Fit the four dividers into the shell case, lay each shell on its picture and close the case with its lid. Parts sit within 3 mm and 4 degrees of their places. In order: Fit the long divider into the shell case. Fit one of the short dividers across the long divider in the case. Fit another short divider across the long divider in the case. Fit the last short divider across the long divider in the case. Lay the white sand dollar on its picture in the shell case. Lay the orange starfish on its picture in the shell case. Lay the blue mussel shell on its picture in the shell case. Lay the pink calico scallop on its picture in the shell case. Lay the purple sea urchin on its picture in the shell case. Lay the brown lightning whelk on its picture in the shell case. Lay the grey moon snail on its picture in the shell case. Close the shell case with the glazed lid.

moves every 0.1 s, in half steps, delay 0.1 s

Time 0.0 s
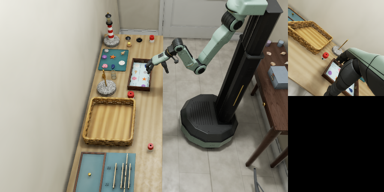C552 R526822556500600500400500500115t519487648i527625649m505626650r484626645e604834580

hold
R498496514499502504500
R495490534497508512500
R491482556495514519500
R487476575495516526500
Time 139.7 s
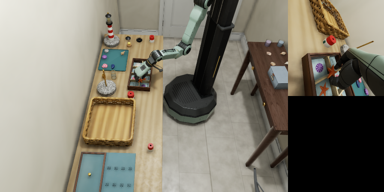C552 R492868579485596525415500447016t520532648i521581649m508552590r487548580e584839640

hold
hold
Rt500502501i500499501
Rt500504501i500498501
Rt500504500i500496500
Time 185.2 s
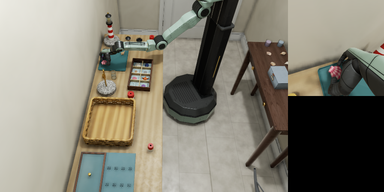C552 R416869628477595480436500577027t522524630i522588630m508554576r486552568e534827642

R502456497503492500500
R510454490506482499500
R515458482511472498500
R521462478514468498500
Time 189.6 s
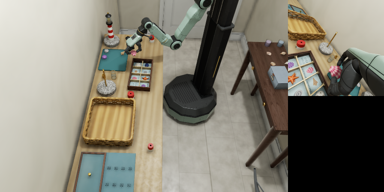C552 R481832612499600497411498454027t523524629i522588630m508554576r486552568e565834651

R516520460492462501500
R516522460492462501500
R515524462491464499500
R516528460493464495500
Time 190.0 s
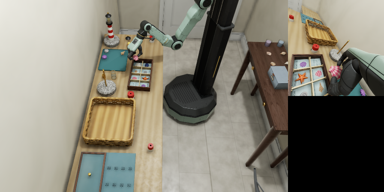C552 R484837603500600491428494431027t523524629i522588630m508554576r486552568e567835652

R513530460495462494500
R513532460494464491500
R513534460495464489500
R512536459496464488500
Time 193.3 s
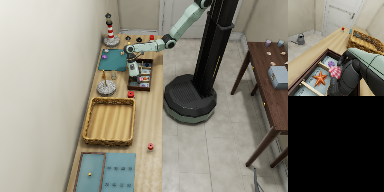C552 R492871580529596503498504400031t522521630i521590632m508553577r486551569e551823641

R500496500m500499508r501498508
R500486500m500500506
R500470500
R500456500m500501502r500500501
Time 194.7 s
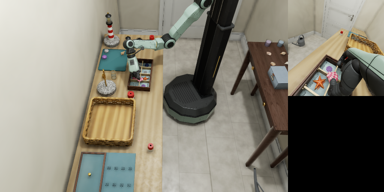C552 R492859580529596503498504400033t522521633i521592635m508553590r487548579e549822640

Rt508524500i504494503
Rt507522498i503498503
hold
Rt501508500i501502503
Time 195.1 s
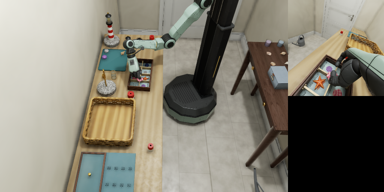C552 R492859580529596503498504400000t532550633i527586639m508553590r487548579e549822640

Rt498503502i500503503
Rt497500503i500503502
Rt497498504i500504502
Rt498497505i500504502
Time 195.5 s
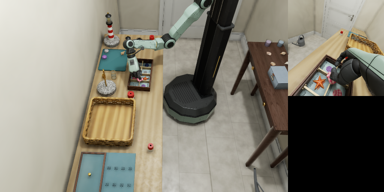C552 R492859580529596503498504400000t530554636i527590643m508553590r487548579e549822640

Rt498497504i500504502
Rt499498504i500503502
Rt499498503i500504502
R502500501500506503500t500497504i500504502
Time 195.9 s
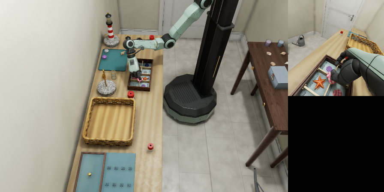C552 R492859580529596503498504400004t529551642i527595646m508553590r487548579e549822640

R503500502500514507500t499495505i500504502
R505500503499520512500t499494505i500504502
R505500506500526514500t499493504i500504501
R507500507500530514500i500505501
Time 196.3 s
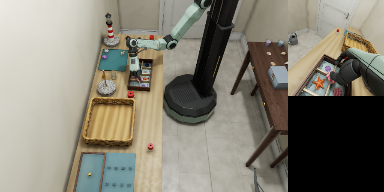C552 R493858581520598498480503402015t527543648i527601648m508553590r487548579e557828643

R505500506500532514500i500505501
R504500505501530513500t500499501i500504501
R507502505502530511500i500504501
R507502505504532512500i500504501
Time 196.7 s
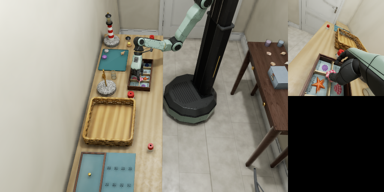C552 R494859582510599496457500410020t527541649i527608650m508553590r487548579e568835646

R507502505505532511500i500505500
R505500503504532508500
R505502503504532508500i500502500
R504504505505532506500
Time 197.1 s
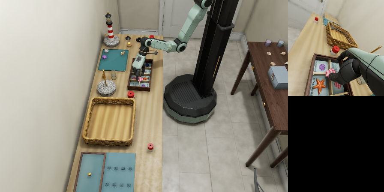C552 R494859583503600497438500422022t527541649i527612650m508553590r487548579e577838647

R504502505504530505500
R503502502505524503500
R502502501503516502500
R500502500502508501500
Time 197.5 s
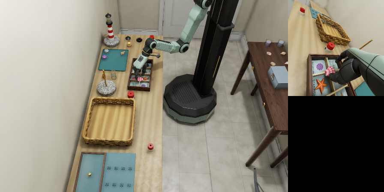C552 R495859584500600499424500434022t527541649i527612650m508553590r487548579e581840647

hold
hold
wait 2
R503514502500502500500
R503528502500504500500
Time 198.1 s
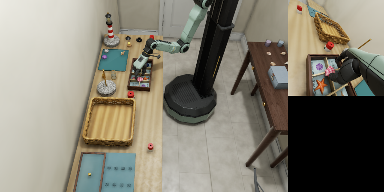C552 R495860584500600500423500436022t527541649i527612650m508553590r487548579e582840647

R503534502
R500532503
R500528503
R500520500
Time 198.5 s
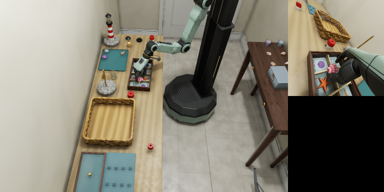C552 R495867585500600500423500437022t527541649i527612650m508553590r487548579e584841649

hold
hold
hold
Rt500507498i500496500
hold
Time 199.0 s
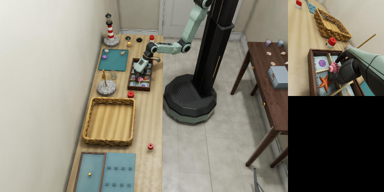C552 R495868585500600500423500437020t527542649i527611650m508553590r487548579e585841649

Rt500507498i500496500
Rt501507498i501496500
hold
Rt502507498
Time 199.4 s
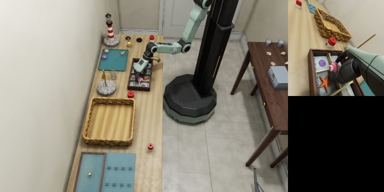C552 R495868585500600500423500437015t528547648i528610650m508553590r487548579e585841649

Rt501507498
Rt502507498
hold
hold
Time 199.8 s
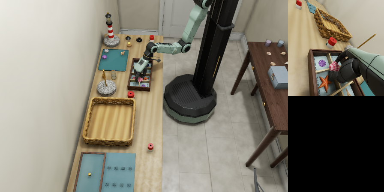C552 R495868585500600500423500437014t529549647i528611649m508553590r487548579e585841649

R500492500
R500482500
R500474500
R500472500
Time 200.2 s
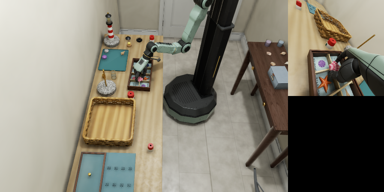C552 R495866585500600500423500437014t529549647i528611649m508553590r487548579e584841649

R500482500
hold
hold
hold
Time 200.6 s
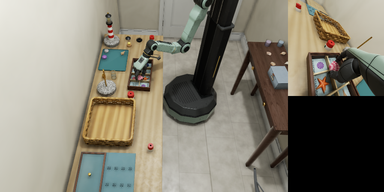C552 R495862585500600500423500437014t530549647i528611649m508553590r487548579e583841648

hold
R490496510502498501500
R480492525502496501500
R469494537503492502500
R462496544503490502500
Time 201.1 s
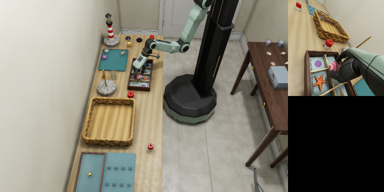C552 R491861590499600501425500434014t530549647i528611649m508553590r487548579e580840649

R466500537503492502500
R477504525503494502500
R488502514
hold
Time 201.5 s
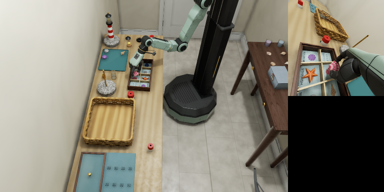C552 R485861596497600503428500430014t530549647i528611649m508553590r487548579e577839650

hold
hold
hold
R500514500500498500500
R500528500
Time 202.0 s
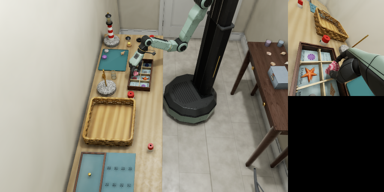C552 R485863596497600503429500430014t530549647i528611649m508553590r487548579e577839650

R502532501499498502500
R502530501
R502524501
R500516500
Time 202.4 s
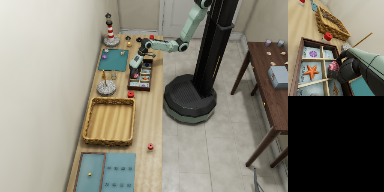C552 R486869596497600503429500429014t530549647i528611649m508553590r487548579e580840651

hold
hold
R500500500
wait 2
Rt501494501i500502500
Rt502494501
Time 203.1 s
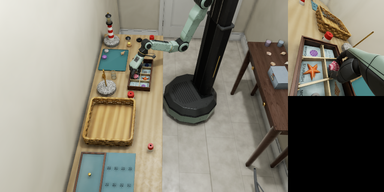C552 R486870596497600503429499429015t530548648i528611649m508553590r487548579e580840652

Rt503494501i500503500
Rt501495501
R500502500t499496501
Rt496498501
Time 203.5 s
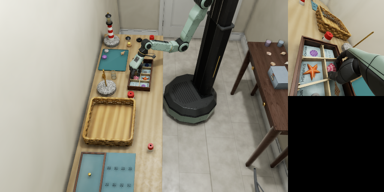C552 R486870596497600503429499429020t532544648i528613650m508553590r487548579e580840652

Rt494499501
Rt494501501
Rt494502500i501502500
hold
Rt497497500
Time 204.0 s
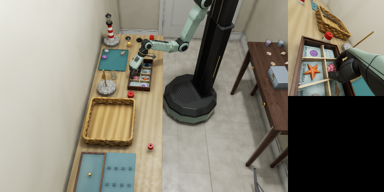C552 R486870596497600503429499430016t528548648i528614650m508553590r487548579e580840652

Rt500497500
Rt502495500i501502499
R500492500t504493501
R500480500t505491502
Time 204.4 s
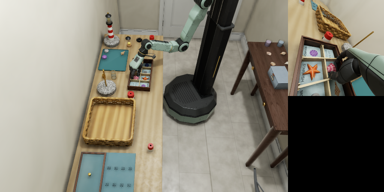C552 R485869596497600503429499430021t531544648i529615649m508553590r487548579e580840652

R500462500
R499446502t499499501i499499501
R494448505t496504500
R489460512t495505500i499498501
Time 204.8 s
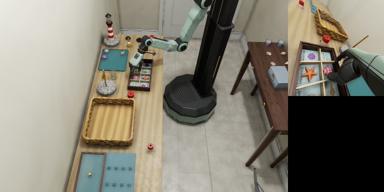C552 R485858597496600503429499429023t530541649i528615650m508553590r487548579e577839650

R489474512
R494490505t498502500i499499500
hold
R500500500
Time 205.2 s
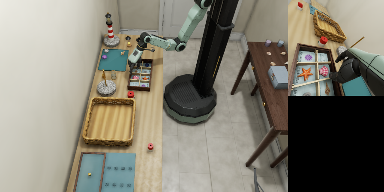C552 R483856598497600503429499429020t528544649i527613650m508553590r487548579e574838650

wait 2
R500498500
R500490500
R500482500
R500478500
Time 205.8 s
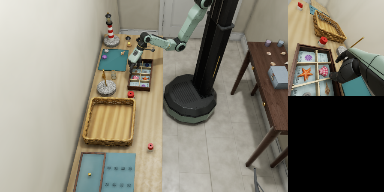C552 R483854598496600503429499429020t528544649i527613650m508553590r487548579e573838650

R500480500
R500488500
hold
hold
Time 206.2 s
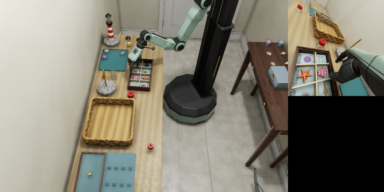C552 R483851598497600503429499429020t528544649i527613650m508553590r487548579e572837649

hold
Rt499494501i499502500
Rt496477503i497506500
Rt494458501i494509499
Rt493453497i494508498
Rt496465495i496505499
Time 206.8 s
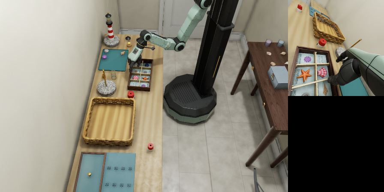C552 R483851598497600503429499429064t522505651i521622649m508553590r487548579e572837649

Rt498482496
hold
hold
R493498507498506503500t500506501i500498500
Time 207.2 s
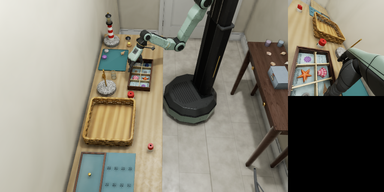C552 R483851598497600503429499429083t520487647i520625648m508553590r487548579e572837649

R484494516493514507500t500510501i500495501
R478490524489522512500t500512501i500493501
R473488528487526515500t500511500i500494500
R470486528486528517500t499511500i499495499
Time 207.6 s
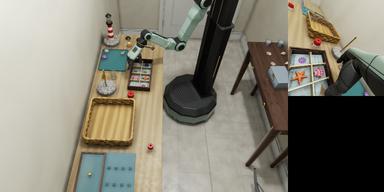C552 R478848602488599496420488441063t520501649i520612652m508553590r487548579e576839652

R469486530486530517500t499511500i499498498
R468486531484530516500t500511500
R468490531484530516500t500511500i500497499
R467490533485530514500t500510500i500493500
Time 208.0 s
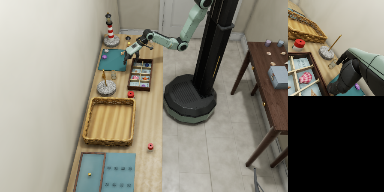C552 R471845609475596488411473464047t519514649i519609650m508553590r487548579e581841655

R467492533486532512500t500503500i500490500
R462494532486534510500t500502500i500490500
R461498534485534507500t500502500i500490500
R460498536486534502500t500504500i500497500
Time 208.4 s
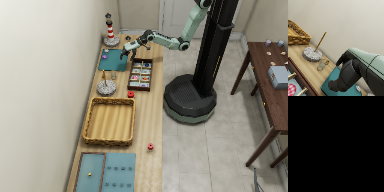C552 R462844616465593485407464490036t519519649i519596650m508553590r487548579e582841656

R457500536487534501500t501516498i502487499m500499497r500500497
R456500535486534500500t501500500i500497500m500499500r499500500
R457504536487534498500t501506499i501490499m500500499r500500499
R457504536488534496500t499492501i499504500m500500502r500500502
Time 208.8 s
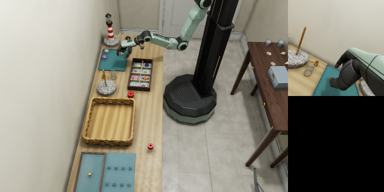C552 R452844624462591484408465519025t520526648i520588650m508552589r486548578e577840655

R457504536487532494500
R456504538487532494500
R456506538489534492500t500498500
R456508535489534492500
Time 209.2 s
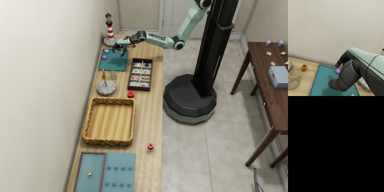C552 R443845633463592484415473545032t519521649i519592650m508552590r487548580e568836653

R456510535487532491500
R456514538486532492500
R455516539487534494500
R456518538486534495500
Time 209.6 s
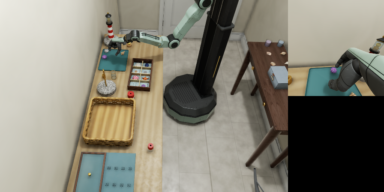C552 R434847640465592483425483565032t519521649i519592650m508552590r487548580e557830652

R456520538486534495500
R455526539488534496500
R456528538487532498500
R459542534487530498500
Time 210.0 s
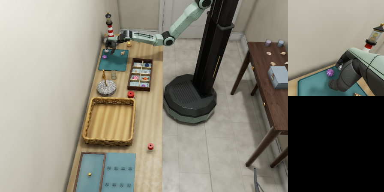C552 R422853649463591482447495585032t519521649i519592650m508552590r487548580e546822652

R465554532488526499500
R480556518493516500500
R495548504
R501528498
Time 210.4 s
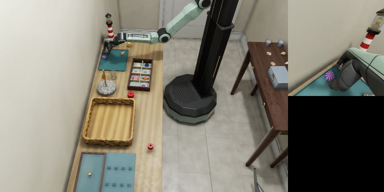C552 R417865654462591482458501591032t519521649i519592650m508552590r487548580e540817653

R501508498502500501500
hold
hold
hold
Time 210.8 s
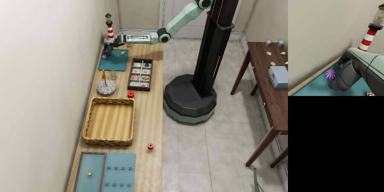C552 R417866654461591482458500591032t519521649i519592650m508552590r487548580e541817652

R492514504
R484526506
R480532503
R483534500
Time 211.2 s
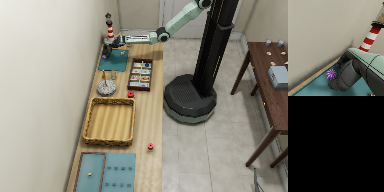C552 R414872654462591482458500591032t519521649i519592650m508552590r487548580e537814652

R490526497
R495518497
R497508498
hold
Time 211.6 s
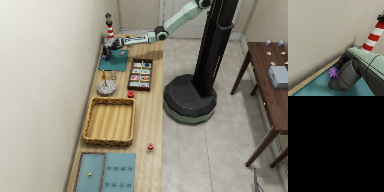C552 R413875654461591482458500591032t519521649i519592650m508552590r487548580e535811652

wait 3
Rt500502500i500498500
Rt500505500i500495500
hold
Rt500505500i500495500
Rt499504500i500495500
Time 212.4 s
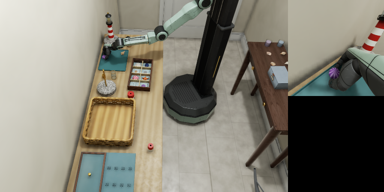C552 R413875654462591482458500591025t520525649i520587650m508552590r487548580e535811652

Rt499504500i500495500
Rt499502500i500498500m500500499
Rt500503499i501497499m500500497r500500497
R500500500t500505499i501495499m500499496r500500496
R500494500m500500496
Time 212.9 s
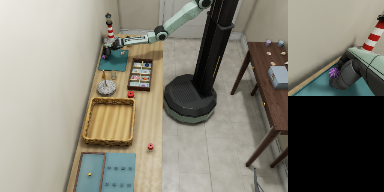C552 R413875654462591482458500591023t520526649i520585650m508552587r487549577e535811652

R500484500m500500497r500500497
R498470499
R498458499m500501498r500501498
R500458500
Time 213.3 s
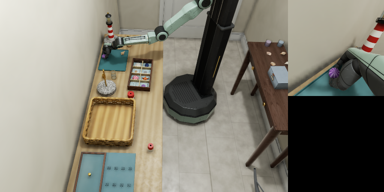C552 R413869654461591482458500591023t520526649i520585650m508552584r487549574e536812652

R500466500
R500480500
hold
R500500500
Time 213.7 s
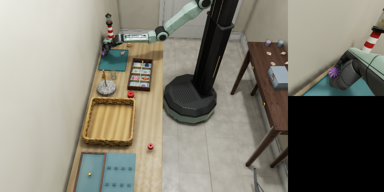C552 R413864654462591482458500591023t520526649i520585650m508553583r487549574e536813652

hold
hold
hold
R505478496500498500500
R513460489500494503500
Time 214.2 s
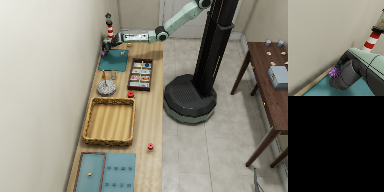C552 R413862654462591482458500591023t519526649i520585650m508553583r487549574e536813652

R527464475500488510500t502505499m500500499
R543478464502482514500
R551482455503476517500
R557480447503472520500
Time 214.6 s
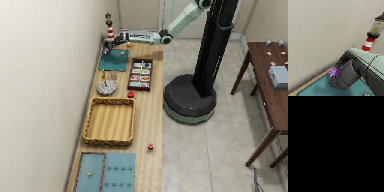C552 R423854645455586477445493583023t521527648i520585650m508553582r487549574e549824652

R565478443502470521500
R567480440502468521500
R567482440502468521500
R568486438503468520500
